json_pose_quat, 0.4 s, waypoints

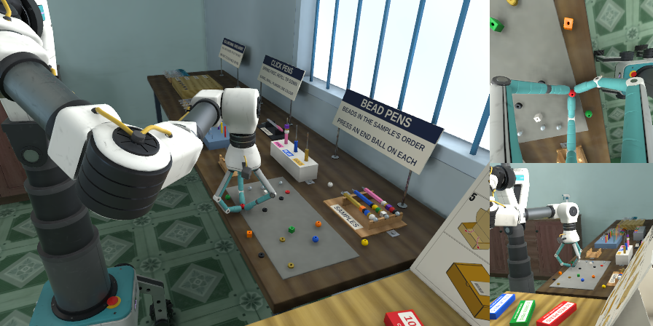R 484 -178 -20, 0 0 -100, -80 60 0, 11, tips 0 -10 168, 11 6 168, -11 7 168. Base. Camera 332 -883 506, 19 87 -46, 98 -22 0
{"arm": {"position": [0.484, -0.178, -0.020], "rotation": [0.002, -0.449, 0.893, 0.001], "gripper": 0.011, "thumb": [0.000, -0.010, 0.168], "index": [0.011, 0.006, 0.168], "middle": [-0.011, 0.007, 0.168]}, "base": [0.000, 0.000, 0.000]}

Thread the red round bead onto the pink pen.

{"arm": {"position": [0.500, -0.158, 0.012], "rotation": [0.001, -0.440, 0.898, 0.002], "gripper": 0.000, "thumb": [0.000, -0.006, 0.165], "index": [0.005, 0.002, 0.164], "middle": [-0.005, 0.003, 0.164]}}
